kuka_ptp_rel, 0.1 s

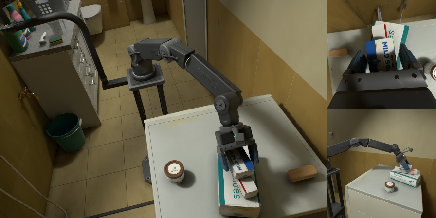R joints -25 63 41 -23 40 36, 699 224 996, 64 2 -76, 3 -100 0, 82. Camera 1078 9 1635, -73 4 -68, 18 97 -14

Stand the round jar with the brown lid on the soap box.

PTP_REL {A1 -0.19, A2 -2.08, A3 2.91, A4 -0.56, A5 -0.68, A6 0.79}
GRIP(93.9)
